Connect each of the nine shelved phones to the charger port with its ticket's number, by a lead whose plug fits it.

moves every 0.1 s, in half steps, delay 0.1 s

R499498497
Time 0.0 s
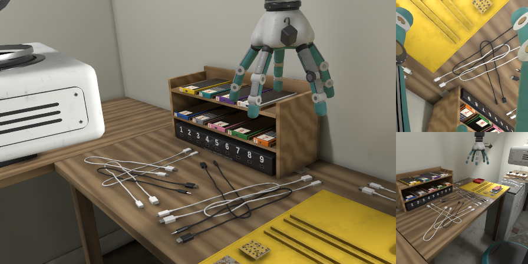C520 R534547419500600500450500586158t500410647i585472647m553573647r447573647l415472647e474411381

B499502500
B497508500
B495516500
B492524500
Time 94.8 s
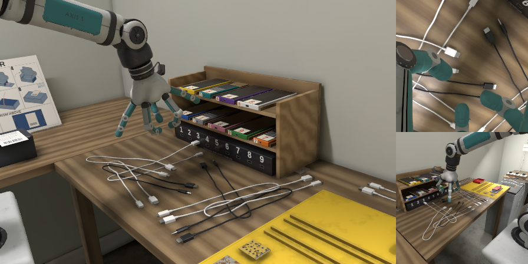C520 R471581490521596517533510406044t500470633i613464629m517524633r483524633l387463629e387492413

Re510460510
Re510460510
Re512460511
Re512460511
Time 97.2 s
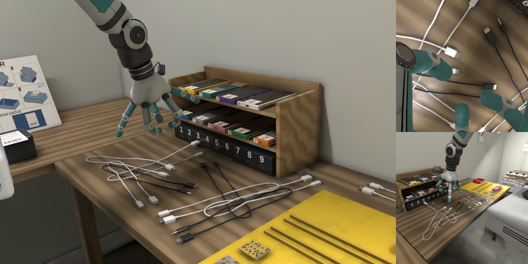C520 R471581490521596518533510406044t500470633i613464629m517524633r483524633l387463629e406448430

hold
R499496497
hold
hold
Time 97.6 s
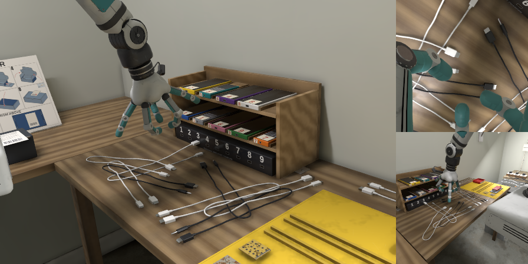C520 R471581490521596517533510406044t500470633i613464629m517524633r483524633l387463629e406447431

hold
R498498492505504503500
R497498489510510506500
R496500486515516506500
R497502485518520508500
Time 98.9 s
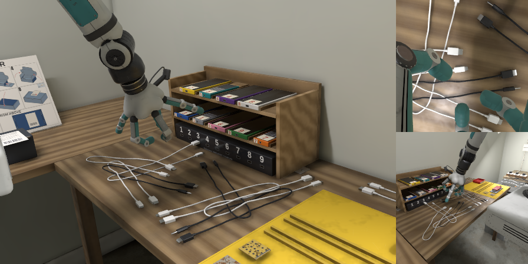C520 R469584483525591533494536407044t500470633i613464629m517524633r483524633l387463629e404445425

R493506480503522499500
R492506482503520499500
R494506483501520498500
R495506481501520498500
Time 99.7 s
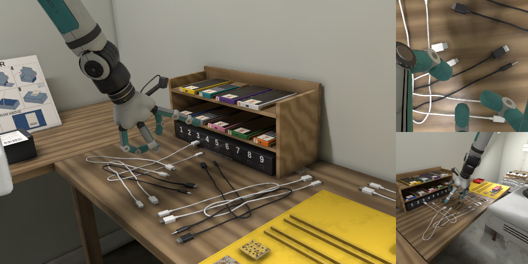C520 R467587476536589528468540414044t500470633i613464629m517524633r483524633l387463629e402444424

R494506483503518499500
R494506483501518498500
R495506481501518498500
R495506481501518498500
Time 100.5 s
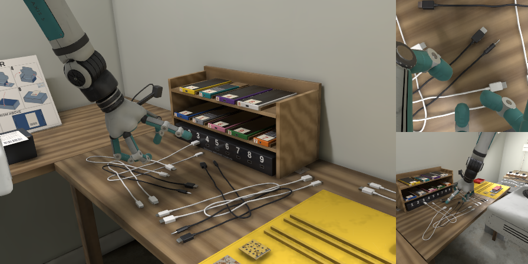C520 R464590468546588516445541428044t500470633i613464629m517524633r483524633l387463629e401445426

R495506484494518499500
R495506484491518500500
R496506482492520502500
R495506484491520504500
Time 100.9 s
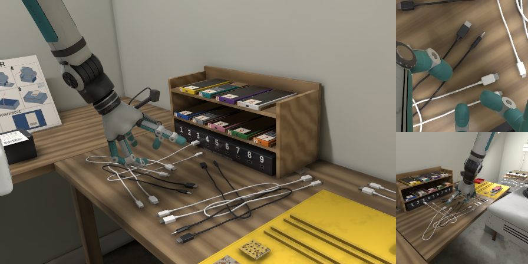C520 R464591465547588506436538433044t500470633i613464629m517524633r483524633l387463629e402445428

R495506484490522506500
R496506482491522509500
R496504482492524510500
R495504481494526510500
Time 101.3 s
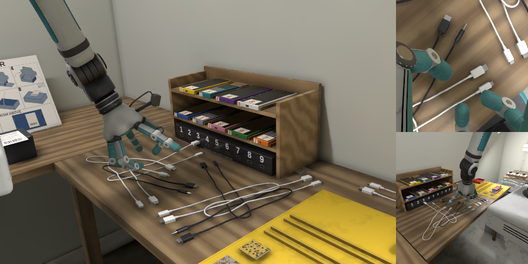C520 R463593461543590492425531442044t500470633i613464629m517524633r483524633l387463629e403446431

R495506484495526513500
R496506482496528516500
R498504483497530517500
R499502486502530517500
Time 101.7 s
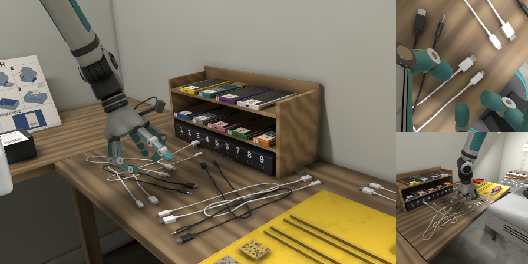C520 R461594457531593481412521458044t500470633i613464629m517524633r483524633l387463629e406448433

R497502489503526515500
R498502492502518513500
R498500495501510507500
hold
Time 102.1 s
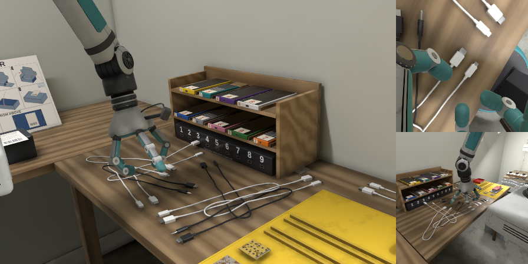C520 R461595455515596477403510476044t500470633i613464629m517524633r483524633l387463629e410449433

hold
Ri498500501r504494503l502501501
Ri487504509l513504510
Ri479507514r503496504l521507514
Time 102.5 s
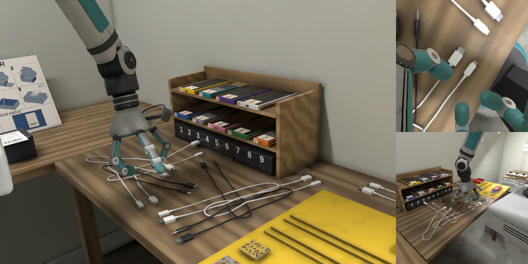C520 R461595455515596477403509477041t500470633i609464632m517524633r485521635l391465631e410449433

Ri479507513r500501505l521507513
Ri478507511r498503505l522507511
Ri477507509r497504505l523507509
Ri477508507r497504505l523507507
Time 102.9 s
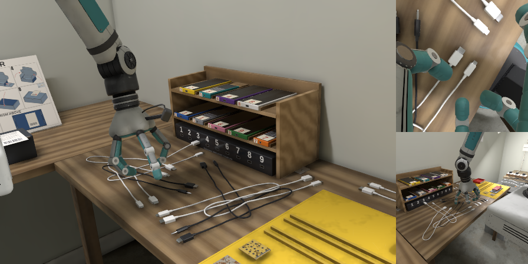C520 R461595455515596477403509477042t500470633i586472645m517524633r484522640l414472645e410449433

Ri476508505r496505505l524507505
Ri476508503r497504504l524508503
Ri476508501l524508501
Ri476508499l522507499
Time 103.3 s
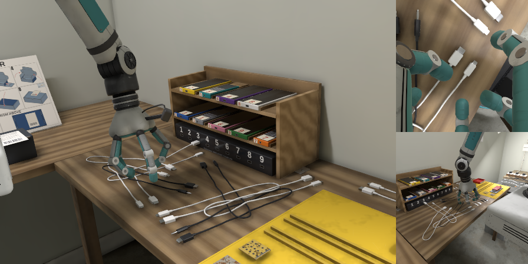C520 R461595455515596477403509477046t500470633i554483652m517524633r480528646l446482652e410449433

Ri477507497l517505498
Ri477507495l512504497
Ri478507493l508503496
Ri479507491l506502497
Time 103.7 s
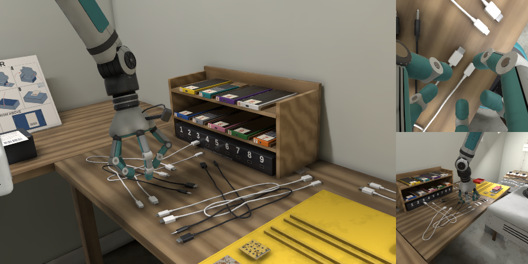C520 R461595455515596477403509477047t500470633i529490648m517524633r480528647l463488649e410449433

Ri480507489l503501498
Ri481506488
Ri482506486
Ri484505485
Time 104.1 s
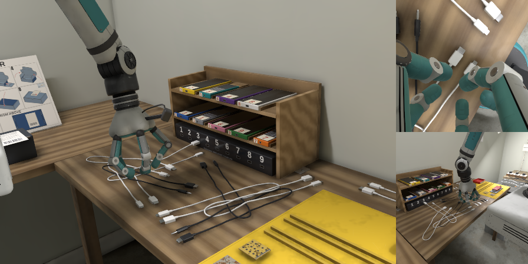C520 R461595455515596477403509477047t500470633i505498636m517524633r480528647l467489647e410449433

Ri485505484
Ri487504483
Ri488504482
Ri490503482
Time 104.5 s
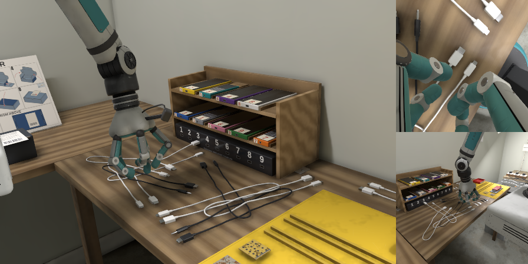C520 R461595455515596477403509477047t500470633i487504616m517524633r480528647l467489647e410449433

Ri494502484
Ri497501488
Ri499500490
Ri500500494
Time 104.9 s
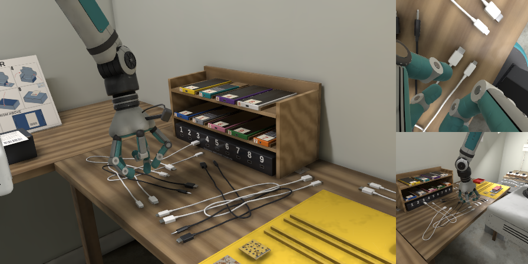C520 R461595455515596477403509477047t500470633i480507598m517524633r480528647l467489647e410449433

hold
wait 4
Rr506491500l510503500
Rr506492502l510503501
Rr512483491l520507491
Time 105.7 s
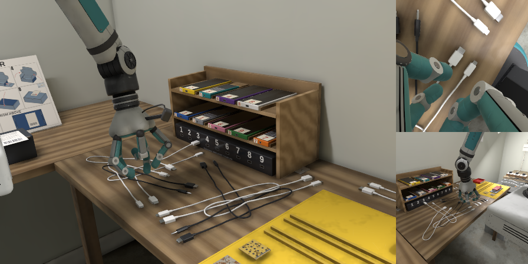C520 R461595455515596477403509477043t500470633i480506594m517524633r483523647l473491647e410449433

Rr512483490l520507490
Rr512483489l520506489
Rr511485487l518506487
Rr510485486l517506486
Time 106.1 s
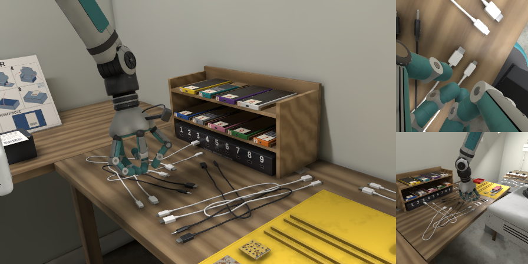C520 R461595455515596477403509477029t500470633i480506594m517524633r498507637l495495637e410449433

Rr508485485l515508485
Rr506484484l514509484
Rr504484484l512511484
Rr502484484l511512483
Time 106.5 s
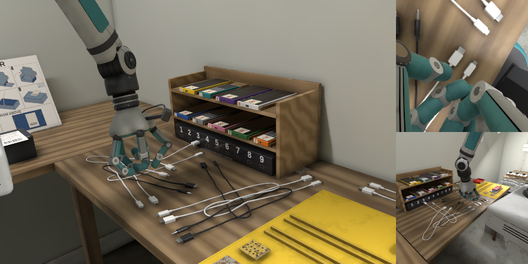C520 R461595455515596477403509477030t500470633i480506594m517524633r508503629l505493628e410449433

Rr501484483l510513483
R499502497499500497500r500484483l510513483
R499518497493500492500r500484483l509513483
R499534497485500485500r499484483l509514483
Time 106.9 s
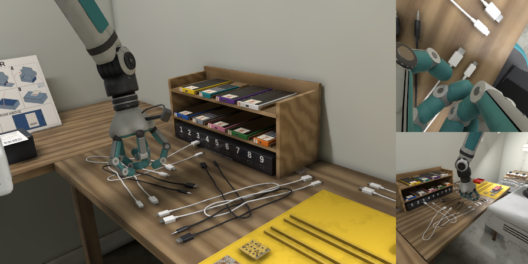C520 R461597455517595474403511477032t500470633i480506594m517524633r512502622l510492622e411450435

R498542499483500481500r498484483l508514483
R497540501486500481500r498484483l508514483
R498524499491500488500l508514483
Rr497484483l507514483
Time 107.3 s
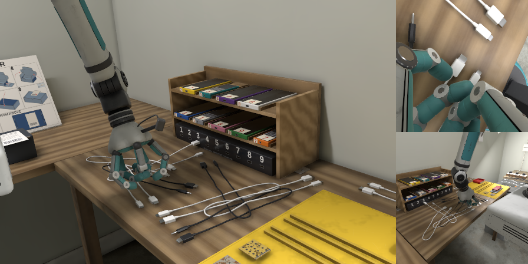C520 R461605455528589465405520475033t500470633i480506593m517524633r513501619l511492619e414455444

hold
Rr497484483l507514483
Rr498487488l506512487
Rr498487488
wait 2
Rm496494502
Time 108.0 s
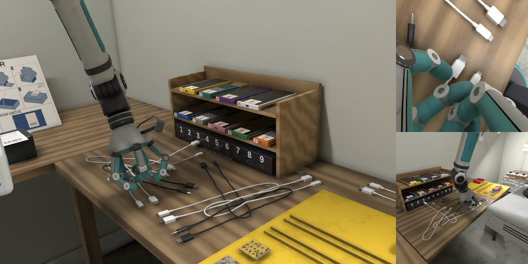C520 R461605455529589464405520475033t500470633i480507593m517524633r514501618l511491617e415456445

hold
Rm493489493
Rm492489492
Rm493490491
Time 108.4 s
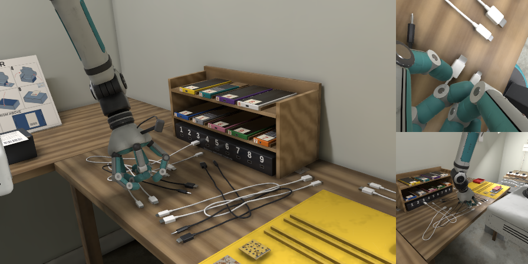C520 R461605455529589464405520475027t500470633i480507593m512517631r514501618l511491617e415456445

Rm493490491r498487488l505512487
Rm493490491
Rm492491491r497488488l505512488
Rm492491490r497488488l505512488
Rm492491490r497488488l505512488
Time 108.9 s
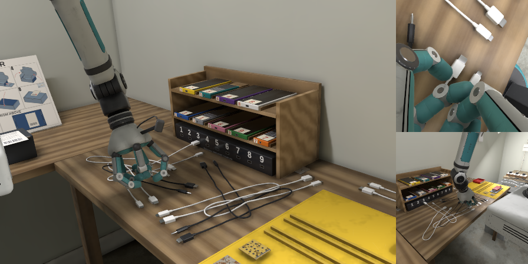C520 R461605455529589464405520475025t500470633i479507592m511513630r514501616l511490616e415456445

Rm492491490r497488488
Rr497488488l505512488
R501500498m495495495r498493494l503507493
R505510496499504502500
R509522496498508503500
R513532493497510505500
R513536493497510505500
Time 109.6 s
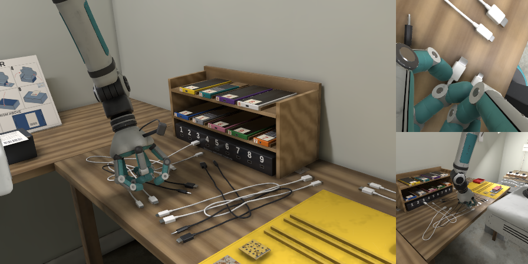C520 R462608454526589463404519477024t500470633i479507591m510512630r514500616l511490615e417459447

R510530494
R506520497500502500500
R509508500
R513502505
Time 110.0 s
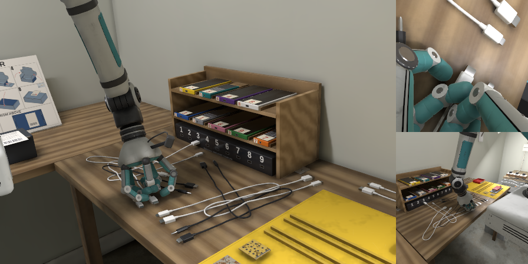C520 R464614454522589460403516482024t500470633i479507591m510512630r514500616l511490615e423464451

R512500507503500499500
R510498508
R503496506502500497500
R498496503
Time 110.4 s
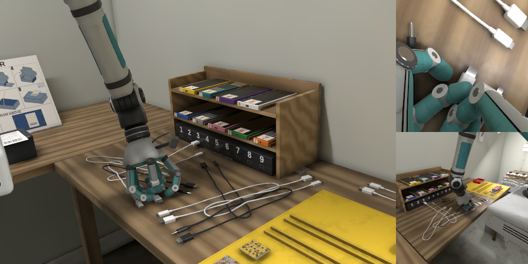C520 R467615455523589461403517482024t500470633i479507591m510512630r514500616l511490615e424465451

R497496501502500497500
hold
hold
hold
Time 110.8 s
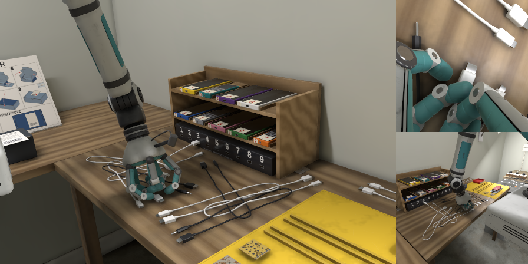C520 R467614456525589462403519482024t500470633i479507591m510512630r514500616l511490615e423465451

R495500497500490500500
R493502496501482498500
R495502497501482498500
R495504497501488498500
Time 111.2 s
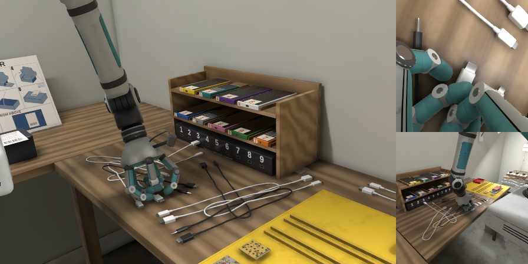C520 R466615456528589464405520474024t500470633i479507591m510512630r514500616l511490615e422464451

hold
Rm494496495
hold
hold
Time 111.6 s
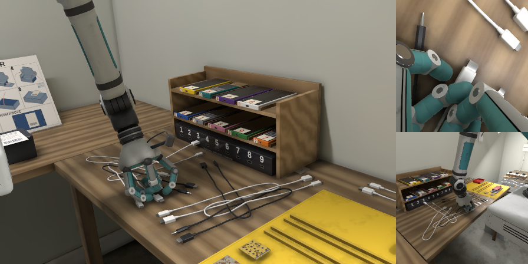C520 R466615456530589465407520471024t500470633i479507591m511511630r514500616l511490615e422464451

Rt500504505
hold
Rt500509501
Rt500503498r498493493
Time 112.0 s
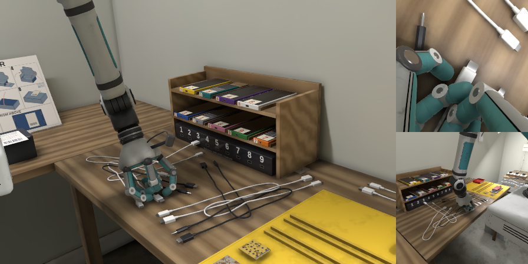C520 R466615456530589466407521471021t500473636i479507591m510512630r514500616l511490615e422464451

Rt500501498
Rt500511497
Rt500505504
Rt500509499
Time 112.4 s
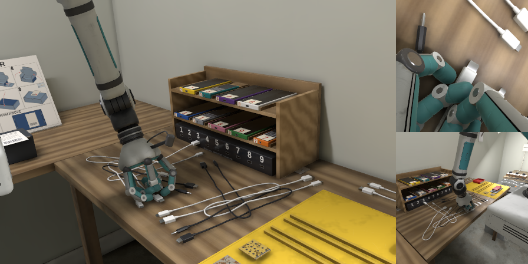C520 R466615456530589465407520471016t500481633i479507591m510511630r514500616l511490615e422464451

Rt500509495
Rt500507498
Rt500505503m495495494
Rt500504504m494495494
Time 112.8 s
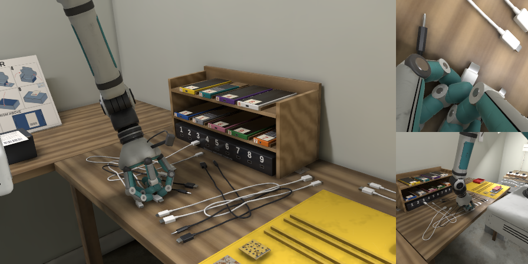C520 R466615456530589466407521471014t500485634i479507591m509513631r513501616l511490615e422464451

hold
Rt500502501
Rt500502501m494493493
Rm495493493
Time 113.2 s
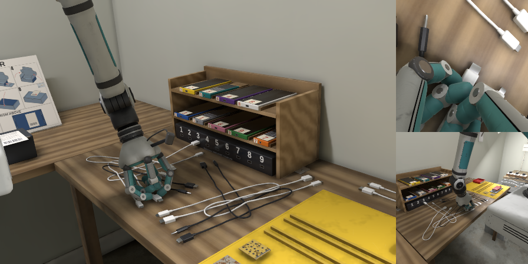C520 R466614457531589466407521471013t500486636i479507591m509513631r513501616l511490615e422464451

hold
hold
hold
hold
R497510494499500502500
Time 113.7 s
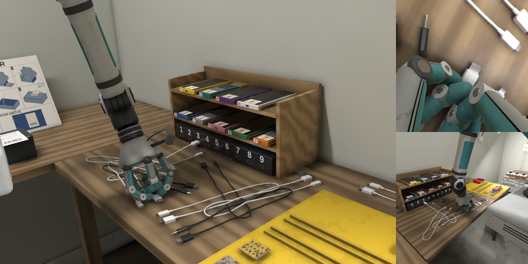C520 R466614457531589466407521471013t500486636i479507591m509513631r513501616l511490615e422464451

R498512492
hold
R497512494t500501501m495494494
hold
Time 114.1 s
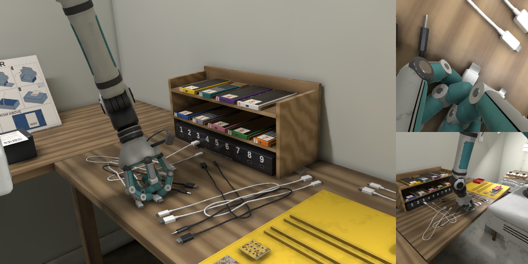C520 R466614457531589466407521470013t500486636i479507591m509513631r513501616l511490615e422464451

hold
hold
hold
R497500494
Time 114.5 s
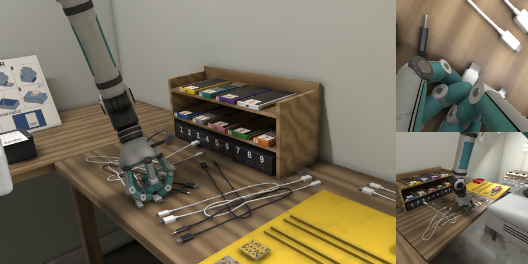C520 R466614457531589466407521471013t500485635i479507591m509513631r513501616l511490615e422464451

R497490494t500501501
R499480493
R500474496
Rt500502499
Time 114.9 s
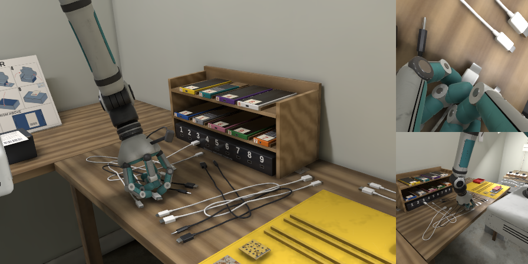C520 R466611456530589466407520471013t500485637i479507591m509513631r513501616l511490615e420461449

R498494499
hold
Rt500501500
hold
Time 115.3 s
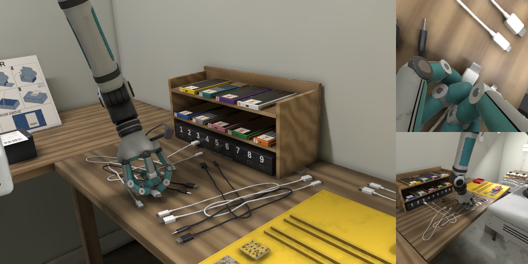C520 R466610456530589466407520471013t500485637i479507591m509513631r513501616l511490615e419461448

hold
Rt500501500
hold
hold
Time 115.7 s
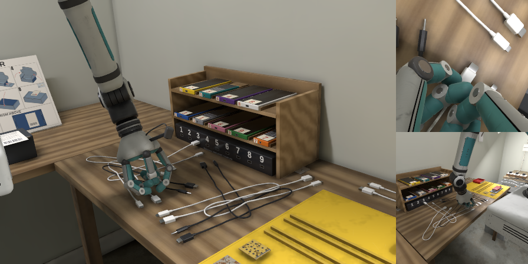C520 R466610456530589466407520471012t500486638i479507591m509512631r513501616l511490615e419461448

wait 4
Rt500499500
Rt500493501
hold
Rt500493501
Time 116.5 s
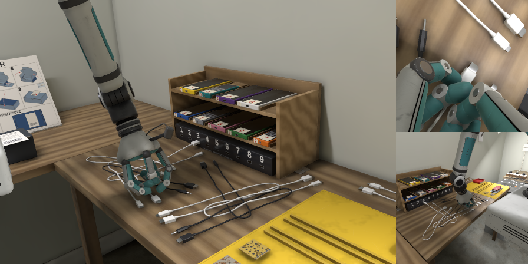C520 R466610456530589466407520471014t500484638i479507591m509512631r513501616l511490615e419461448

Rt500493500
Rt500493500
Rt500493500
Rt500494500
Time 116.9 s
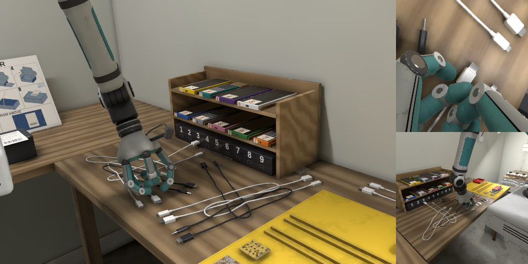C520 R466610456530589466407520471020t500474639i479507591m509512631r513501616l511490615e419461449

hold
Rt500498499
Rt500500499
hold
R499500497t500500499r499495495l502505495
R497508494500506500500t500500499
